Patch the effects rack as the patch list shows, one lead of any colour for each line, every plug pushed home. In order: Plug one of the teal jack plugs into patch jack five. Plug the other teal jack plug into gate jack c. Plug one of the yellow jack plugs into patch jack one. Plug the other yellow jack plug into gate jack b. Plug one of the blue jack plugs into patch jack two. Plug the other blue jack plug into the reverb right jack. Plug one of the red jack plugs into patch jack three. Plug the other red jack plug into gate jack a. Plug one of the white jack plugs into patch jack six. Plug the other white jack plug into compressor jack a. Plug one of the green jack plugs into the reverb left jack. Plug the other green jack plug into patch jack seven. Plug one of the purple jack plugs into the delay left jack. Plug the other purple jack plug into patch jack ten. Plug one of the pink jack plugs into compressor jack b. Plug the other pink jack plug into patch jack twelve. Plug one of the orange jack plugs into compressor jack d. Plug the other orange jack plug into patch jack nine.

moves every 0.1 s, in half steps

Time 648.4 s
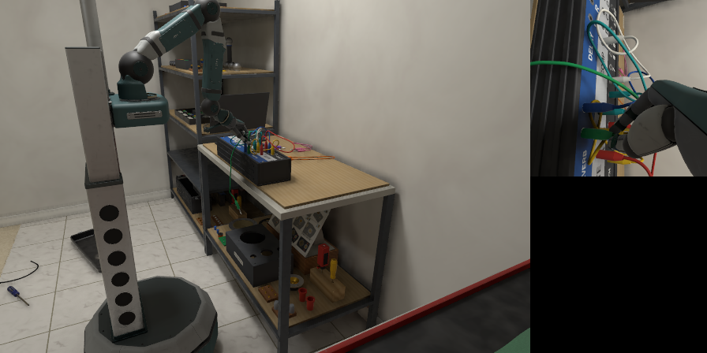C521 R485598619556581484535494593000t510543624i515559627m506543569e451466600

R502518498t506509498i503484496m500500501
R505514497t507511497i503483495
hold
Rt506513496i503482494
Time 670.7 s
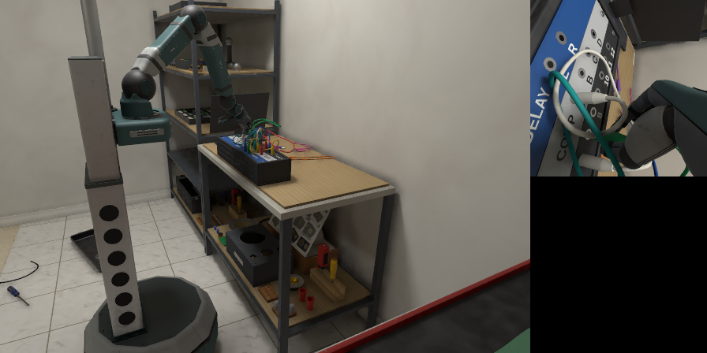C521 R491600659555583492511502599007t516531624i516561626m507545564e436474607

R500484500m500499503
R500468498502500500500m500498504
R497460497507502497500m500497505
R495462495513504495500m499500506
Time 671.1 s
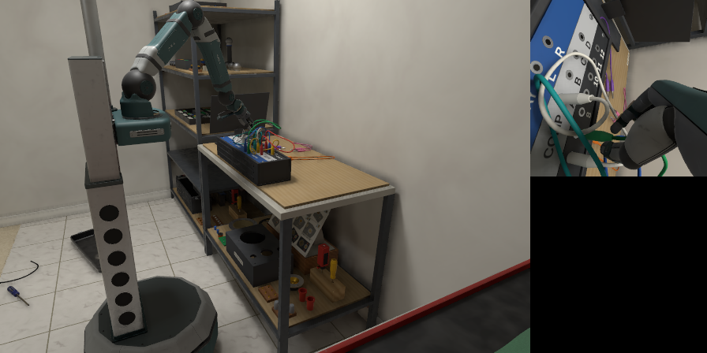C521 R490594659556583493512500599006t516531624i516562626m507543567e433470605

R495476495511504496500m499501505
Rt499500501i499501500
Rm500500502
Rt499503501i500494500m500500502
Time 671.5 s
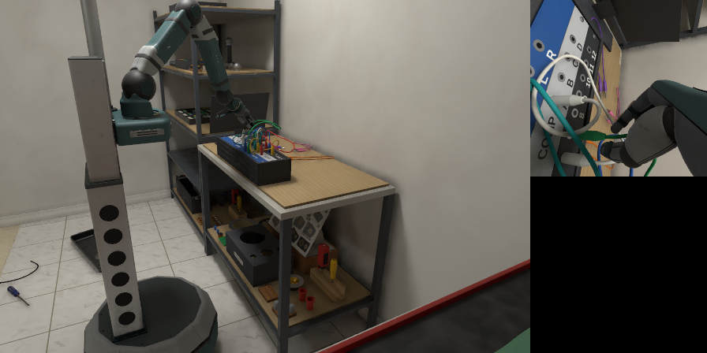C521 R490591659557582496514495599007t515531625i515563626m506543572e432468603

Rt500505500i501494500m500500502
Rt500506500i501493500
Rt500506500i501493500
Rt500505500i501493500
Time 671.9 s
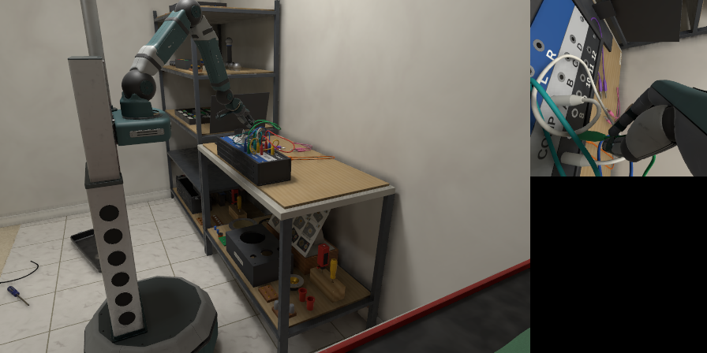C521 R490591659557582496514495599000t515537625i516556627m506543574e432468603

Rt500505500i501492499
R502502500t500507500i501492498
R502508500t500508499i500496499
R502516498t501509497i502490497
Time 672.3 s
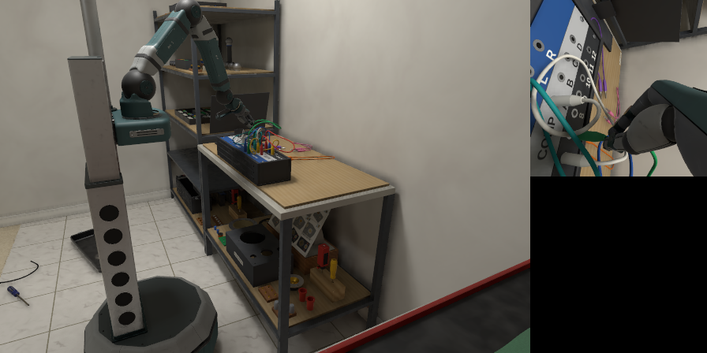C521 R490592659557582497514495599000t514540626i516556627m506543574e432468604

R502522498500500500500t503522491i505475490m500500498
R504526499t505534483i508463481m500500497
R503530497t506538479i509460477m500500497
R503534495m500500497
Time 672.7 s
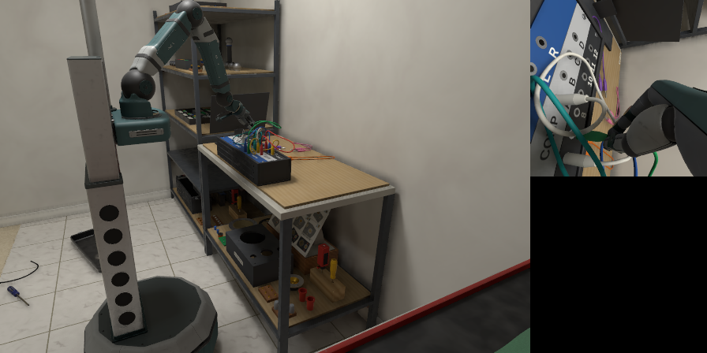C521 R490593659558581497514494599000t515539625i516554626m506544571e434470605

R503536495m500500497
R503542497t505535482i508464480m500500497
R503548497t504531486i506468484m500500497
R504542499t504529487i506470486m500500497
